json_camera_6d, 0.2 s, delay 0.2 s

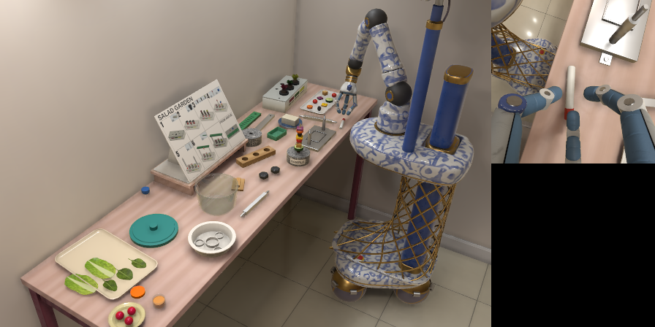R 496 -262 2489, -21 97 10, -74 -22 64, 32, tips 0 -24 147, 21 12 146, -21 12 147. Base. Camera 2074, 0 -84 -55
{"arm": {"position": [0.496, -0.262, 2.489], "rotation": [-0.645, -0.058, -0.762, -0.736, -0.222, 0.640], "gripper": 0.032, "thumb": [0.000, -0.024, 0.147], "index": [0.021, 0.012, 0.146], "middle": [-0.021, 0.012, 0.147]}, "base": [0.000, 0.000, 0.000]}

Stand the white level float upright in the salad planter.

{"arm": {"position": [0.499, -0.268, 2.496], "rotation": [-0.937, -0.229, -0.264, -0.275, 0.017, 0.961], "gripper": 0.034, "thumb": [0.000, -0.025, 0.147], "index": [0.021, 0.012, 0.147], "middle": [-0.021, 0.012, 0.147]}, "base": [0.000, 0.000, 0.000]}
